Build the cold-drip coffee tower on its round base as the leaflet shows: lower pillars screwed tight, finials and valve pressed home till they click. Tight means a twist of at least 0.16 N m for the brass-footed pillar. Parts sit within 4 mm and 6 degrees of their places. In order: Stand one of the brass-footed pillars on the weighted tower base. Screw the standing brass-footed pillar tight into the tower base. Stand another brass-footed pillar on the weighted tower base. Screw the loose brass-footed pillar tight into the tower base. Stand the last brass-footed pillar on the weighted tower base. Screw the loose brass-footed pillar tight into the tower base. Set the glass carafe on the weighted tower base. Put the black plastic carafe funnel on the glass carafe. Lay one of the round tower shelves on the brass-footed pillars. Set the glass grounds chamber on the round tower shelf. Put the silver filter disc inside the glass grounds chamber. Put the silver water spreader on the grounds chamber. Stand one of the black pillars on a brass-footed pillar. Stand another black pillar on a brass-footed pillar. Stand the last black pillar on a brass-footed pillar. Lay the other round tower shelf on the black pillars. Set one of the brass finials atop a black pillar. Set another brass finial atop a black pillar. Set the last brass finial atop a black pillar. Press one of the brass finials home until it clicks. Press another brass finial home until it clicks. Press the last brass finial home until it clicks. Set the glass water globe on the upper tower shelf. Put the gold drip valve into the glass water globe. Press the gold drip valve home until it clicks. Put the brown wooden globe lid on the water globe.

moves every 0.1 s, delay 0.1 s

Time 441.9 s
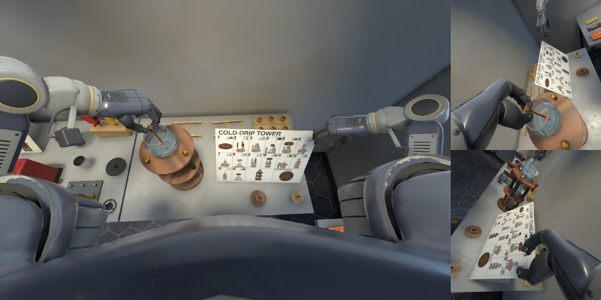C566 R589629315495600502405495529033t515523624i524570625m507570625r490540566l478539559e609605239 L450598310503600502416504446007t514467625i524445625m506443625r490459559l479460553e379584246 E497566

L499504499
hold
Lt502494498i499503499
L500501499t502493498m500503499
Lt501495498m500502499
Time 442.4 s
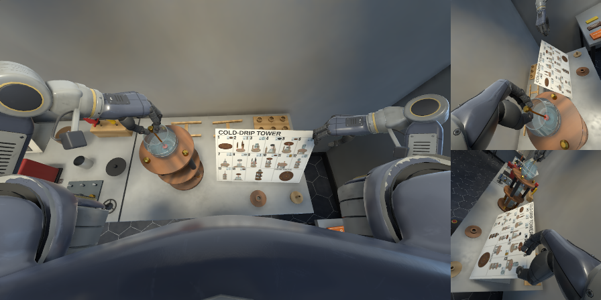C566 R589630315495600502405495529033t515523624i524570625m507570625r490540566l478539559e608605240 L449598310503600502416504446007t514466624i523446625m506443625r490459559l479460553e379584246 E497566

Lt500498500i500501500m500501500
Lt500501500i500499500m500499500
Lt500502500i500498500m500498500
Lt500503500i500496500m500496500
Lt500505500i500495500m500495500
Lt500508500i500488500m500491500r500500502l500500502
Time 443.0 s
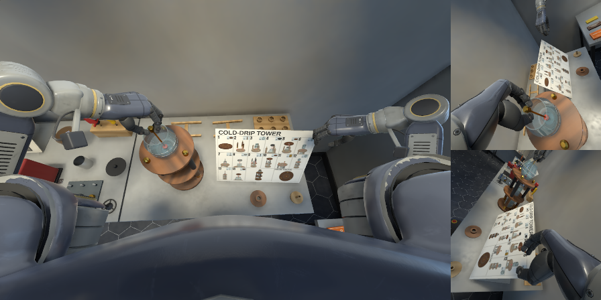C566 R589629315495600502405495529033t515523624i524570625m507570625r490540566l478539559e609605240 L449599310503600502416503446014t514470624i524442625m506439625r490459559l479460553e379585246 E497566

Lt501505500r500500503
Lr500500504
Ll500500502
hold
Lr499500502l500500502
L500499499l500500502
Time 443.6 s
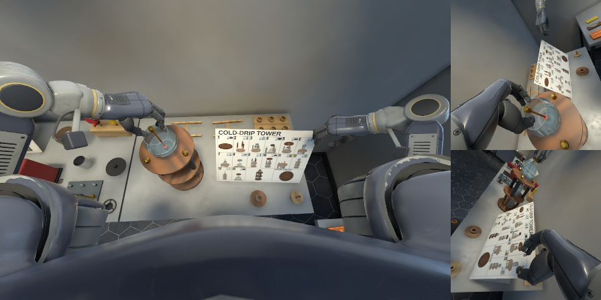C566 R589629315495600502405495529033t515523624i524570625m507570625r490540566l478539559e609605240 L449599310503600502416503446028t515475624i524432625m506432625r490459564l478460558e379585246 E497566

Lr500500502
L499497499r500501501
L499492498r500501501l500501501
L500486498r500501501e496489506
L500479499e493483508
L500475499l501500501e494481510
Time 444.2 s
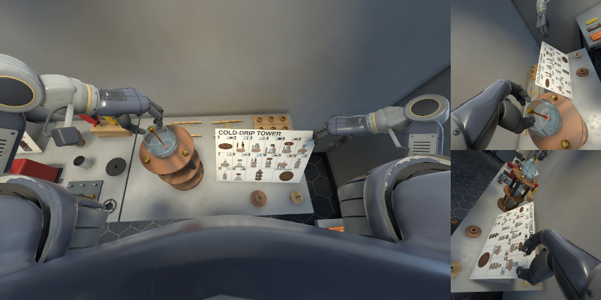C566 R589629315495600502405495529033t515523624i524570625m507570625r490540566l478539559e609605240 L449593310503600502416503446028t515475624i524432625m506432625r490460566l478461559e378580248 E497566

L500477499e495484509
L500483499
L500491499
hold
hold
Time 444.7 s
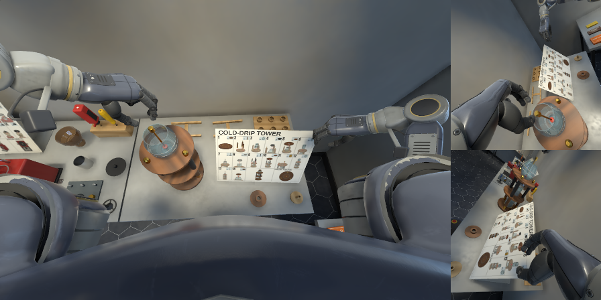C566 R589630315495600502405495529033t515523624i524570625m507570625r490540566l478539559e608605239 L449585310503600502416503446028t515475624i524432625m506432625r490460566l479461560e376574252 E497566

hold
Lt504498500i501496501m501499501
Lt528484497i502477500m501486504r500501505l500501501
Lt547465485i503450491m500460503r498491535l500502513
Lt547448468i502440479m499431487r494448554l493480539
Lt522440457i501452476m498433477r492404532l483437538
Lt495450462i500472480m498458478r493404498l481421515
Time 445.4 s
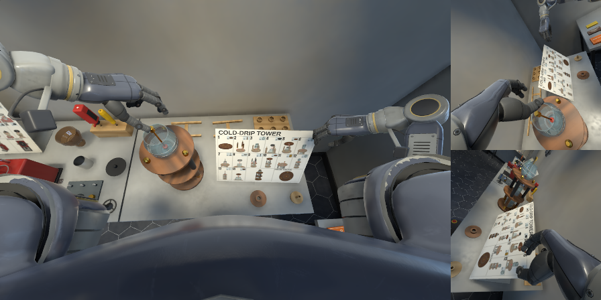C566 R589630315495600502405495529033t515523624i524570625m507570625r490540566l478539559e609605240 L449585310503600502416503446041t560446613i526387619m506393629r488452601l479462575e376574252 E497566

Lt485470476i500488489r498441477l484439492
Lt490489492i499499499m499499498r500480484l494478490
Lt497506504i493522518m499523514r501504503l497496496
Lt496522513i490555529m499569516r503549521l501516509
Lt485536513i492582522m501597483r506592502l512556507
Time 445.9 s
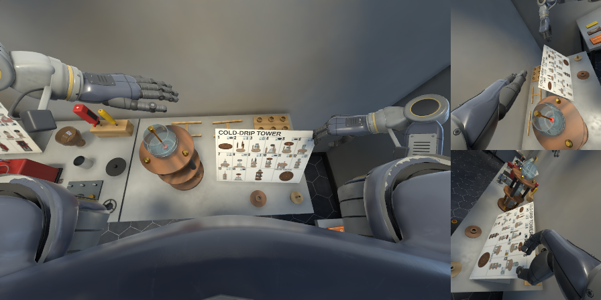C566 R589630315495600502405495529033t515523624i524570625m507570625r490540566l478539559e609605239 L449585310503600502416503446018t557400577i523370610m504364616r482361603l458386593e376574252 E497566

Lt472545504i497570508m503579455r507591464l519574478
Lt471539497i500540498m502538453r505555451l515557461
Lt479527493l509522462
Lt491510496i500504499m500501492l504502482
Lt496504497r500501494
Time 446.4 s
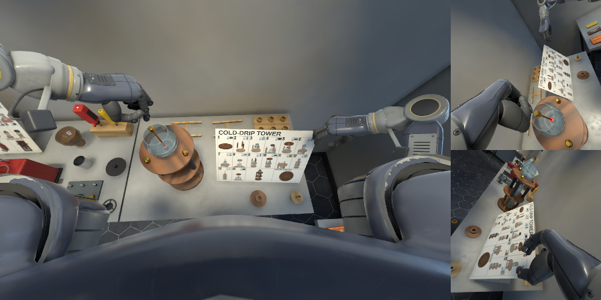C566 R589630315495600502405495529033t515523624i524570625m507570625r490540566l478539559e609605240 L449585310503600502416503446000t524453582i517448626m506456576r490460572l477461564e376574252 E497566

L499500499502503497500t497502499i501504499r500500495l501500497
L498503499504507493500
L496506499506511488500l500500499
L495508499508515484500i500501500
L496509499507515484500
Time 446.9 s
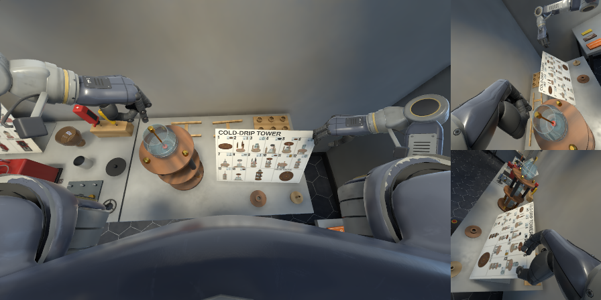C566 R589630315495600502405495529033t515523624i524570625m507570625r490540566l478539559e608605240 L449587310517598508411518457000t521456581i518452625m506456574r490460567l478461560e382589246 E497566

L497510499505511488500
L499507499502506494500
L500503499501502498500
hold
hold
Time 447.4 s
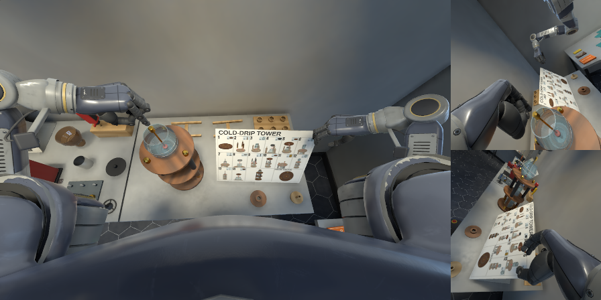C566 R589630315495600502405495529033t515523624i524570625m507570625r490540566l478539559e609605239 L449591310533594511411535472000t521456581i518453624m506456574r490460567l478461560e387598243 E497566

hold
L500502499
L500505499e500499498
L499506499499500500500
L499506499
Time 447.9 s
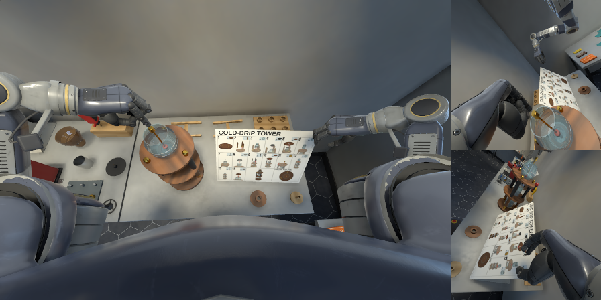C566 R589629315495600502405495529033t515523624i524570625m507570625r490540566l478539559e609605240 L449592310533594511411534471000t521456581i518453624m506456574r490460567l478461560e387598243 E497566

L500505499
L500505499
L499506499
L499506498
L499507498
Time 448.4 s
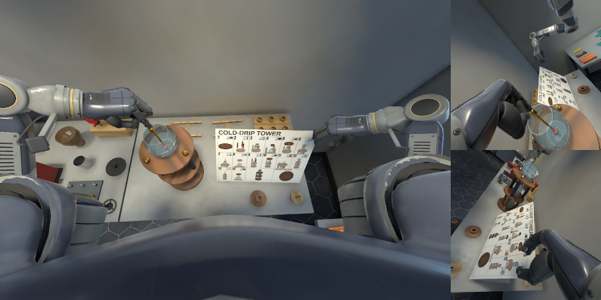C566 R589629315495600502405495529033t515523624i524570625m507570625r490540566l478539559e608605240 L448595311533594510411535471000t521456581i517452625m506456574r490460567l478461560e388600242 E497566

L499509499
L499511500
L498513500
hold
L498512500
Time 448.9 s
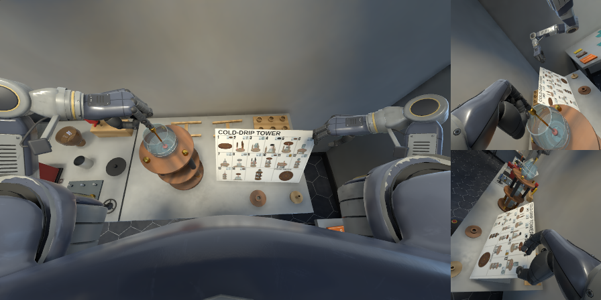C566 R589630316495600502405495529033t515523624i524570625m507570625r490540566l478539559e608605240 L448595311534593511411536471000t521456581i517449625m506456574r490460567l478461560e389601242 E497566

Li500503499
Li500504499
L499510500
L499504500i501505498
L499496501i501506498
L500489500i501505498
L501485498i501505498
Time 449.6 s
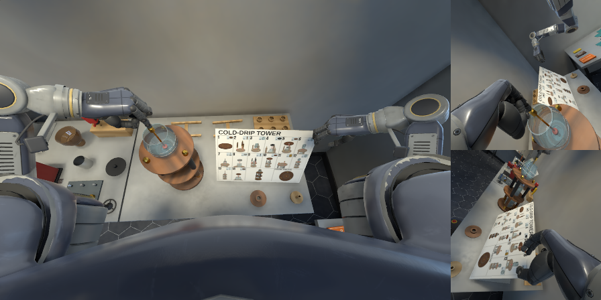C566 R589629315495600502405495529033t515523624i524570625m507570625r490540566l478539559e609605239 L448593310533594510411534471000t521456581i518454624m506456574r490460567l478461560e388599242 E497566

L501489497501500500500i500499501
Li500498501
hold
Li499498501
hold
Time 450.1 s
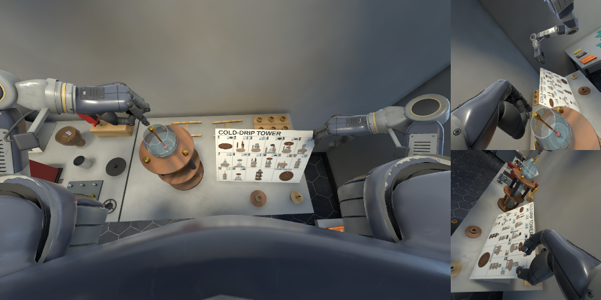C566 R589629315495600502405495529033t515523624i524570625m507570625r490540566l478539559e609605240 L449590310533594511411534471000t521456581i518453624m506456574r490460567l478461560e387598244 E497566

hold
hold
L500500499
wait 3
R495505495500496500500t500493500i500508500m500508500 L497493499500500501500e494491501
R489512491500491500500 L492486498
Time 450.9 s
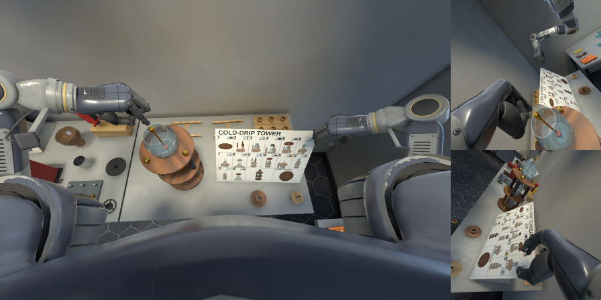C566 R589630315495600502404495529033t515522624i524571625m507570625r490540566l478539559e608605239 L449590310533594510411534471000t521456581i517453624m506456574r490460567l478461560e386596244 E497566

R483519485500486500500 L481485496499499503500
R477526480500481500500 L469488495498498506500
R471532476500476499500e493506494 L458492493497497508500e489479490
R467537474500473499500e506492493 L450496492496497509500e490479487
R466539473500472500500e518480497 L446501493496497510500e492482487
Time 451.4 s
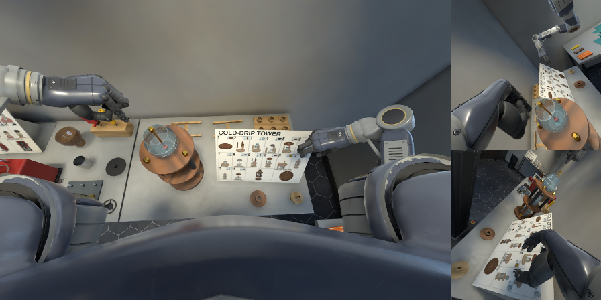C566 R577644305496600500400496494048t515516624i524578625m507578625r490540566l478539559e606607236 L433584308523597508409524467000t521456581i517453624m506456574r490460567l478461560e381587240 E497566

R467540472500473500500e521478505 L448505493496497511500e494485488
R468540472500473500500e514487513 L455510494496497510500e497490490
R468540472500472500500e503500517 L463513495497498508500e499494492
R468541473500473500500e496509519 L475514496498499505500
R468541473501473500500 L486513497499499503500
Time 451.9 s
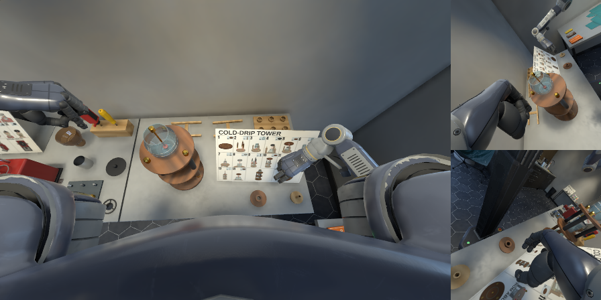C566 R561664292497600498414496449048t515516624i524578625m507578625r490540566l478539559e611602241 L409588306508600503408508462000t521456581i517453624m506456574r490460567l478461560e379583235 E497566

R469541474501474500500 L494508498
R470541475500475500500 L499502498500500501500
R476538479500479500500e481518519
R482533483501484500500e480517510
R489526490501491500500
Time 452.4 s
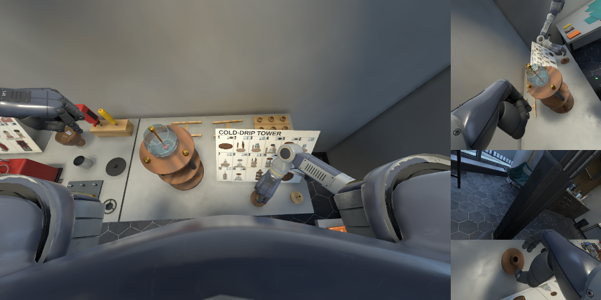C566 R544688278499600497449497414048t515516624i524578625m507578625r490540566l478539559e602612253 L405592305505600502408505461000t521456581i517453624m506456574r490460567l478461560e380584234 E497566

R495519495500496500500
R499510498
hold
hold
hold
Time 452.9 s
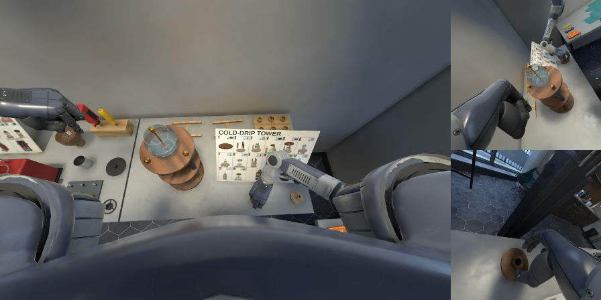C566 R542695276499600498454497411048t515516624i524578625m507578625r490540566l478539559e600614255 L405592305505600502408505461000t521456581i517453624m506456574r490460567l478461560e380584234 E497566

R501500499
hold
L502499499
R501500499
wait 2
R501503499
R501506499
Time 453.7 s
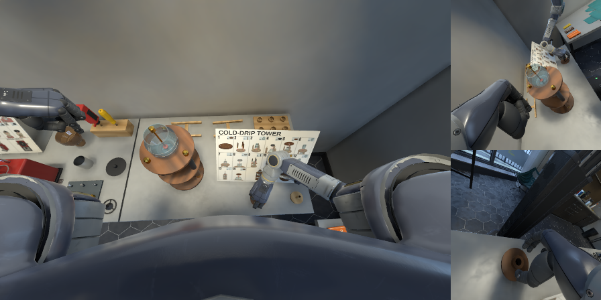C566 R542696276499600498454497411048t515516624i524578625m507578625r490540566l478539559e600614255 L405592305505600502408505461000t521456581i517453624m506456574r490460567l478461560e380584234 E497566

R501510499
R501511499
R501511499
R500508499
R500504499
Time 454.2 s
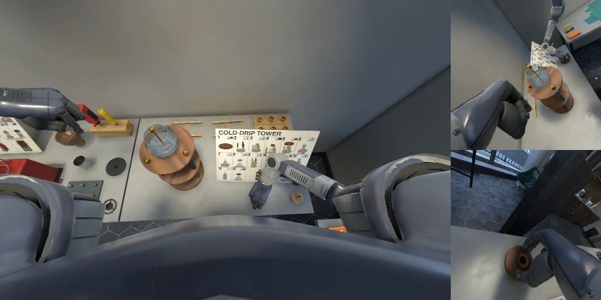C566 R542701276499600497454497411048t515516624i524578625m507578625r490540566l478539559e598616255 L405592305505600502408505461000t521456581i517453624m506456574r490460567l478461560e380584234 E497566

hold
hold
Rt499505500i500495500m500495500
hold
Rm500495500
R501501499t499505500i500496500m500495500
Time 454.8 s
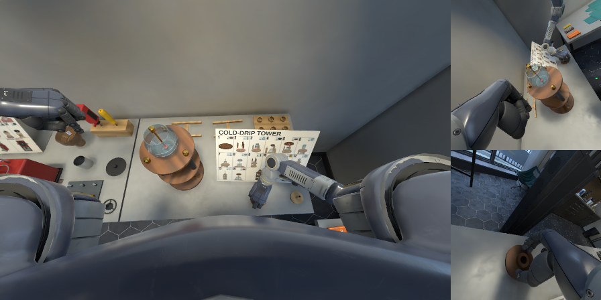C566 R542701276499600498454498411042t515517624i524574625m507574625r490540566l478539559e598616255 L405592305505600502408505461000t521456581i517453624m506456574r490460567l478461560e380584234 E497566

Ri500496500m500495500
Rt500499500i500496500m500495500
Rt500499500i500496500m500495500
Ri500496500m500495500
Ri500496500m500495500
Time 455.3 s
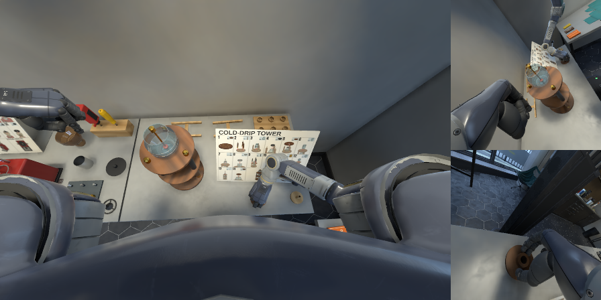C566 R542701276499600498454498411035t515518624i524568625m507566625r490540566l478539559e598616256 L405592305505600502408505461000t521456581i517453624m506456574r490460567l478461560e380584234 E497566

Ri500496500m500499500
Ri500496500
Ri500496500
Rt500503500i499500500m500498499
Rt500507499i499498499m500496498r500500499l501500499
Rt500511499i499497499m500495498r500500497l501500497
hold
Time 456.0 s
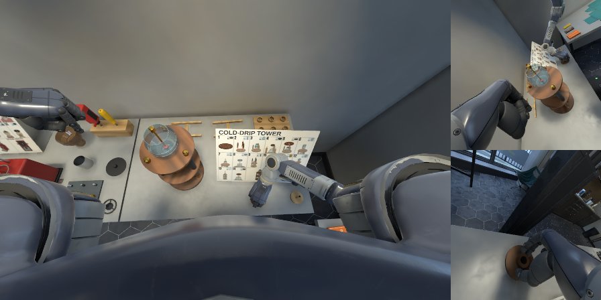C566 R542701276499600498454498411028t515521624i523564625m507564625r490540565l479539558e598616256 L405592305505600502408505461000t521456581i517453624m506456574r490460567l478461560e380584234 E497566

Ri500496499m499495499r500500497
Rt500507499m499494499r500500497l501501498
Rl501501498
Rr500500497l500501498
hold
R501496499r500500497l500500498
R501486499
